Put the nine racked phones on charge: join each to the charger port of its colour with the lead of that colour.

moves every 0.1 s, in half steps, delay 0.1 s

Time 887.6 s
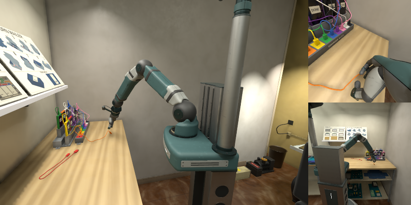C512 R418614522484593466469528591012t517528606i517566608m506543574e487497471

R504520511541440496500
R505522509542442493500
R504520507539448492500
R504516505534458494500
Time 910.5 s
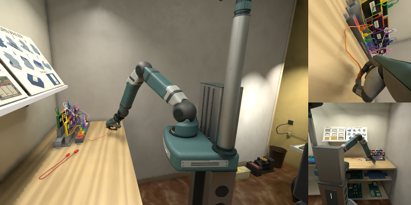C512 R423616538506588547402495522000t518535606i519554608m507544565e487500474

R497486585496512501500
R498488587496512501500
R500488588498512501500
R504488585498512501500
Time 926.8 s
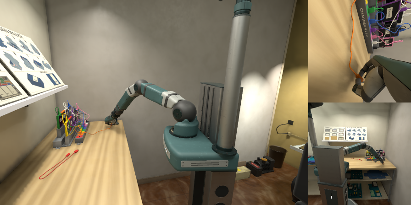C512 R410622573509576565401503510000t518535607i519555607m507544568e482526486

hold
R500500500500500500500
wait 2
R504500501500508513500
R510500499498518528500
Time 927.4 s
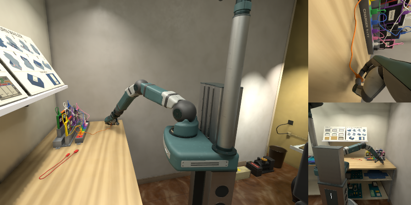C512 R410621573507575566401500510000t518535607i519555607m507544568e482526486

R513500500497522539500
R513502500499522542500t501503499m500500499
R512504498498520540500
R512502498496516535500
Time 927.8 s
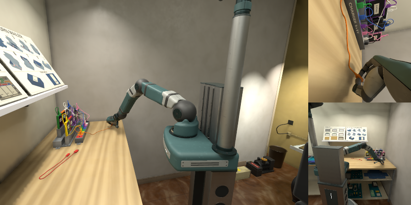C512 R412622573497576565406475525000t519536607i519555607m507544567e483525487

R508500500498508520500t500502499
hold
hold
R500500500500500500500
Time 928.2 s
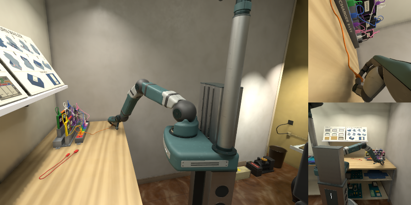C512 R413622572491576564412464530000t519536606i519555607m507544567e484525488

Rt500501500i500499500
Rt500499500i500501500
Rt500497500i499503500
Rt500495500i499505500
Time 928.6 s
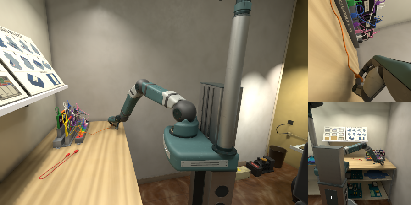C512 R413622572491576564412464530000t519535607i519556608m507544567e484525488

Rt500495500
Rt500498500i500504500m500500502
Ri500503500m500500505
R502498499t499498500i499504500m500500506
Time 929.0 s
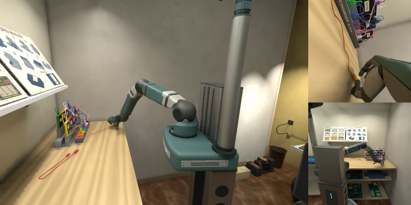C512 R413622572491576564412464530007t518531607i518561608m507544568e484525488

R515494495496502499500t499498500m500500505
R529488491487506500500t499497500i499503500
R527486492479510500500
R517486495470512499500m500500501
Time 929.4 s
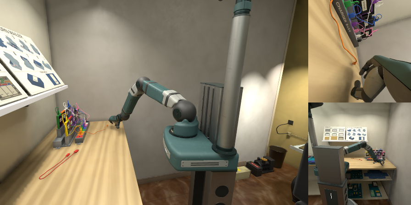C512 R417620571493581558413467537011t518528606i517565608m507544573e486520487

R508488500461514497500
R503490501457518497500
R501490502456520495500
R500490500458520494500
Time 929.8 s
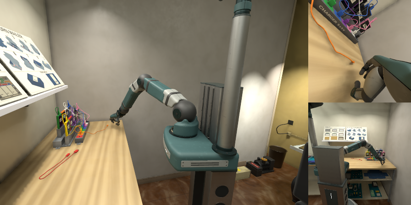C512 R418619570500594535418480553012t517528606i517566608m507544574e487517487

R500492500465518494500
R501494502474516496500
R501496502485510498500
hold
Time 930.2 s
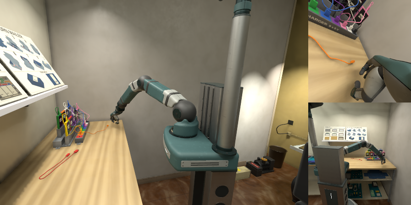C512 R419617569506599512425497566012t517528606i517566608m507544574e487520488

hold
hold
hold
hold
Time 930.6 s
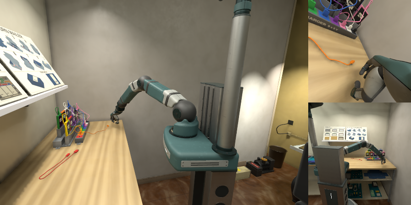C512 R419617569507599511425497566012t517528606i517566608m507544574e487520488

hold
hold
hold
hold
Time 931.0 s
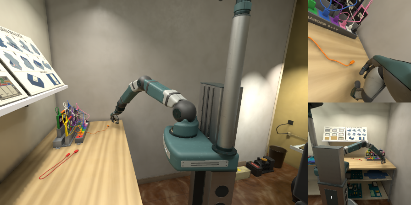C512 R419617569507599511425497566012t517528606i517566608m507544574e487520488

hold
hold
hold
hold
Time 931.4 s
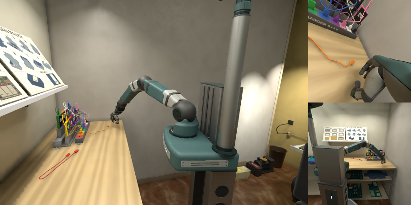C512 R419617569507599511425497566012t517528606i517566608m507544574e487520488

hold
hold
hold
hold
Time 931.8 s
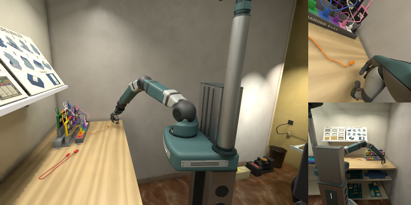C512 R419617569507599511425497566012t517528606i517566608m507544574e487520488

hold
hold
hold
hold
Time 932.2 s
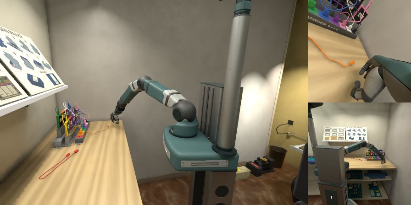C512 R419617569507599511425497566012t517528606i517566608m507544574e487520488

hold
hold
hold
hold
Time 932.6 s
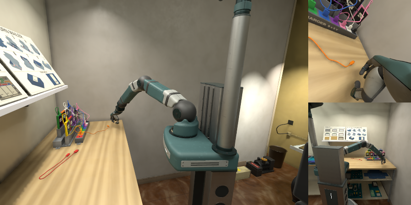C512 R419617569507599511425497566012t517528606i517566608m507544574e487520488

hold
R488502502506488494500t500505500i501495500
R477504505513474489500
R468504506520466485500
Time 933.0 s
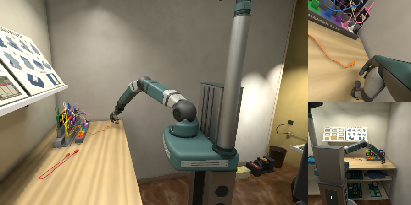C512 R416618570509598517419498559007t517531607i518562608m507544574e486522488

R464506505524462482500i500495500
R462506506526460481500t500501500i500495500
R462506506526460481500t500502500i500495500
R464506505526460481500t500503500i501495500
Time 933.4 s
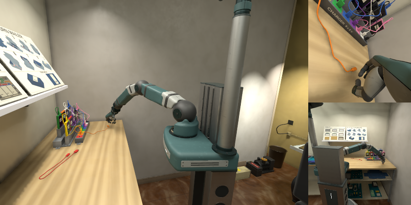C512 R409619572515591538406501533002t517533607i518557608m507544574e482529488

R464506505526462481500t500503500i501495500
R468506504522468485500t500503500i501495500
R476504503519474488500t500503500
R486502502510486493500t500503500
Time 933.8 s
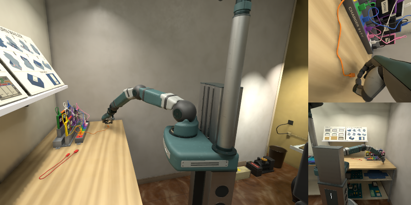C512 R402619574514582556401510510000t518537607i519552608m507544574e479535487

Rt500504500
Rt500505500
Rt500500499i500499499
Rt500502498i500497498m500500499
Rm500500497
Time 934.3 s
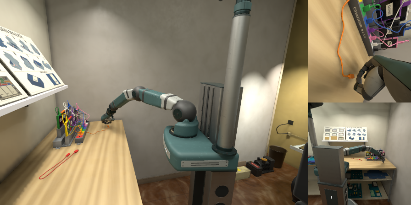C512 R401620574514581557401511508000t517539607i519552608m507544574e479536487

hold
Rm500500497
Rm500500497
hold
R499502498
R499514498
R499526498503500501500
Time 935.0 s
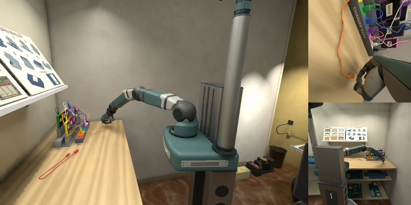C512 R401620574513581557401511508000t517539606i519551608m507544569e479536487

R500528500
R500522500i501499499
R500510500m500500499
Ri501498499
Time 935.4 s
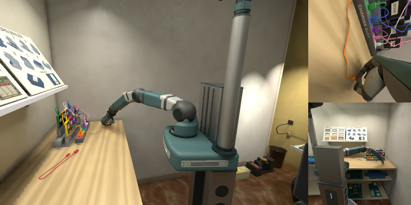C512 R401624574513581558401509508000t517539606i520550607m507544569e479540487

Rt501505497i500495498
Rt501506497i500495498m500500497
hold
Rm500500497
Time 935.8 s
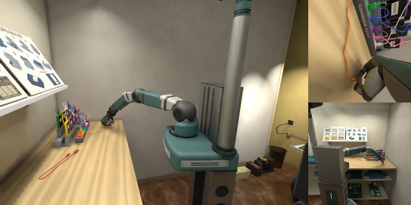C512 R401624574513581558401509508000t517540606i519550607m507544567e479540487

Rm500501497
hold
R502508499498502501500
R503506501490510503500
R504506501483518507500
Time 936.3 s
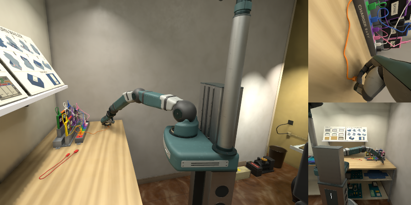C512 R401624574513581558401509509000t517540606i519550607m507545563e479540487

R507506502482522510500t501502500i500499500m500500499
R509506501480524510500t500501500m500500501
R508506500480526510500m500499503
R508508500480524510500i500499500m499499504
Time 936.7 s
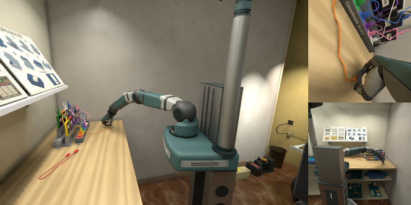C512 R402625574515589543403504525000t517539606i519550607m507545563e480542488

R508508500480524510500t501504498i501497499
R509508501480526510500t501506497i501496498m499500500
R509508501480526510500i501495498m500501498
R508506500482524508500
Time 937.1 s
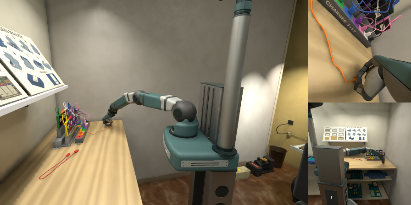C512 R403625573514595529408501540000t517540606i520550607m506544566e480544488

R506506500489514504500m501501498
R504506501496506501500m500500498
hold
Rm500500499
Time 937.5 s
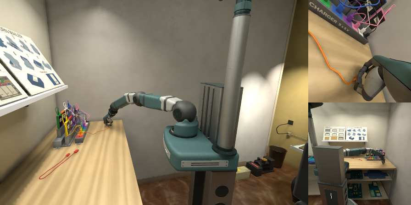C512 R404625573513597520414501550000t517540606i520550607m507545564e480545489

Rt501504498i500497498m500501499
Rt501501500i500499500m500500501
Rt501501499m500499503
Rt500500499i500499500m500499504
R502504499i500501500
R502494499502498499500t500498500i500504501m500500503
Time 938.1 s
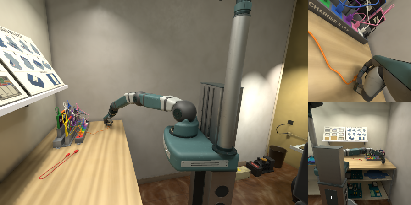C512 R404625573513597520414501550000t517539606i520550607m506544566e480545489

R502482499506494498500t500492502i498512501m500499505
R500480500513484496500t500489501i498515501m500500506
R497488499522476495500t500490500m500500506
R496496499529470493500
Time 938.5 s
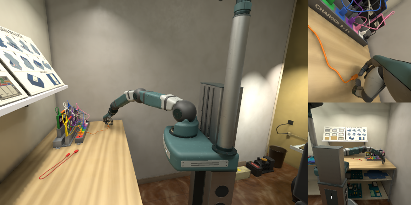C512 R404622573513595528410499543008t517531607i518563608m506544571e481540489

R496496501535466491500
R496496501539466490500
R496498499539468490500t500501500
R496498499541470489500
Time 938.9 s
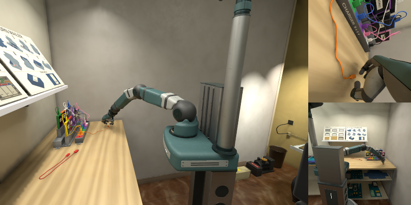C512 R403621574508581558401498517013t517527606i518567608m506544574e480532487

R497500499542470487500
R498500501542472487500
R496498501542474487500
R496500501536480489500
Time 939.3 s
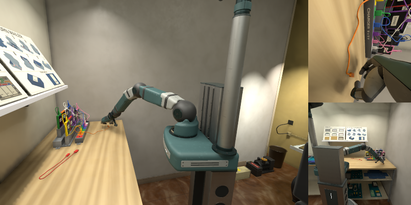C512 R402620575500559581400505496012t517528606i518567608m506544574e480531486

R498500501529484491500
R500500500517492495500
hold
hold
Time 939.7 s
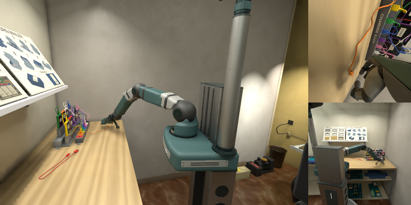C512 R401619575496547588401511489012t517528606i518567608m506544574e479532485

hold
hold
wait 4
R501514502496502499500
R501528502493502498500
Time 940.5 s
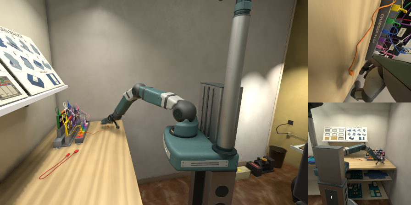C512 R401619575496548588401511490012t517528606i518567608m506544574e479533486

R500532500
R499524498
R499512498
R500504500
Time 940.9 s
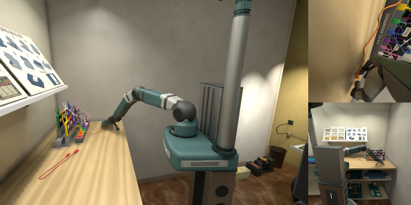C512 R401625576497550587401511490012t517528606i518566608m506544574e479536486

hold
Ri499500500
Rt500504500i500495500
hold
Rt500504500
